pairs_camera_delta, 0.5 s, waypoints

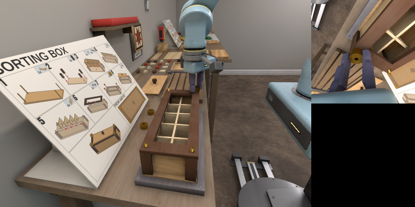R 120 -51 541, 7 89 46, -80 32 -51, 22. Base. Camera 297, -7 -89 -46

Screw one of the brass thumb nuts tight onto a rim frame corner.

position x=+0 y=-3 z=+9 rotation rx=+3.9 ry=+58.5 rz=+29.5 grip=-22 | base forward=+0 left=+0 turn_left=+0.0
